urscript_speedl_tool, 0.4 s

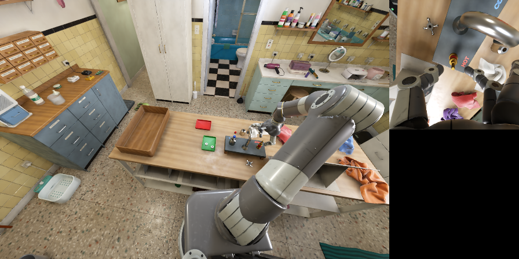R 487 755 531, -1 100 0, -17 0 98, 48, tips 0 -37 176, 30 125 157, 0 35 178, -30 125 156. Base. Camera 924, 0 77 64, 100 0 0

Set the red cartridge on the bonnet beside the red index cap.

speedl(in_tool([-0.001, -0.004, 0.114, 0.01, -0.01, 0.00]), a=5)
rq_move(174)
set_thumb([0.000, 0.000, 0.000])
set_index([0.000, 0.000, 0.000])
set_middle([0.000, 0.000, 0.000])
set_ring([0.000, 0.000, 0.000])
set_base([0.000, 0.000, 0.000])
